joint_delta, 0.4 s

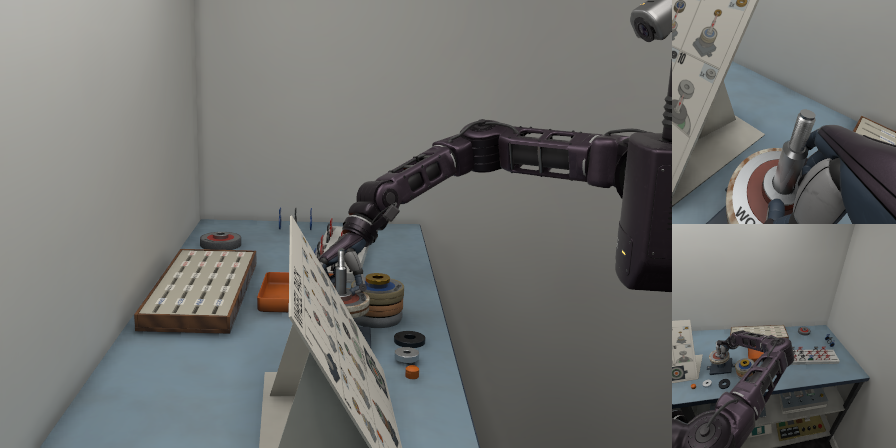R joints 92 34 -108 84 106 -29 25, 575 -17 990, -20 42 -88, 90 43 0, 19, tips 13 17 91, 15 60 92, 5 37 53, -8 34 49, -18 34 44. Torso joints 707. Base. Camera 369 1329 1492, 15 -95 -26, -99 -16 2

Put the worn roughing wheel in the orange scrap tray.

R592515537523536405529485t501513495i501485493m500501499r499502498l500502499 T498 B500500500
